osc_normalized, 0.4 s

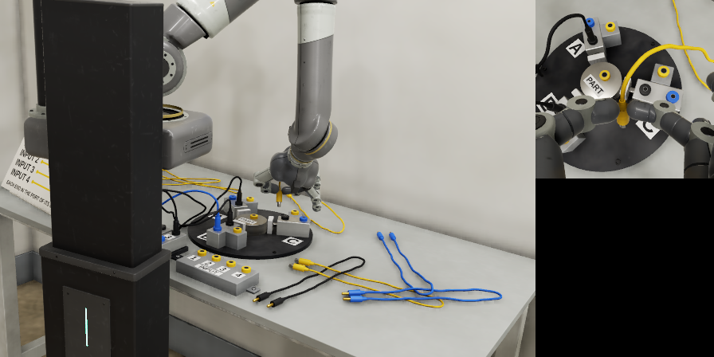R 365 -172 143, 55 46 -70, 55 -83 -11, 6, tips 0 -18 158, 30 95 176, 0 12 161, -30 96 176. Base. Camera -1023 -729 636, 88 38 -30, 41 -91 6

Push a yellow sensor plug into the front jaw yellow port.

[-0.358, 0.319, -0.009, 0.234, -0.496, 0.034, 1.00, 0.000, 0.000, 0.000, 0.000, 0.000, 0.000, 0.000, 0.000, 0.000, 0.000, -0.007, 0.007, 0.000, 0.000, 0.000]
